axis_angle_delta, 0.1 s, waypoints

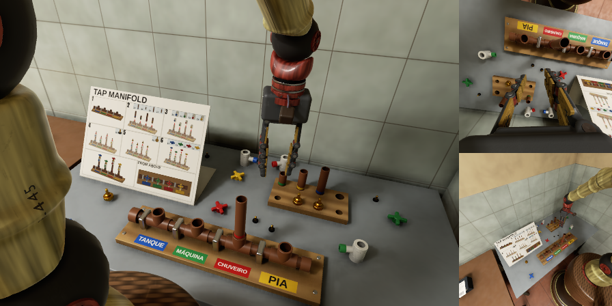R 414 -301 237, -1 1 -100, 15 99 1, 44. Base. Camera -118 -166 638, 82 -4 -57, -4 -100 2

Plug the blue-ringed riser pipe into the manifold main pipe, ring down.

position: 5.7 -7.5 -2.8; rotation: -0.53 -0.16 -0.83 1.2
base: 0.0 -0.1 0.0
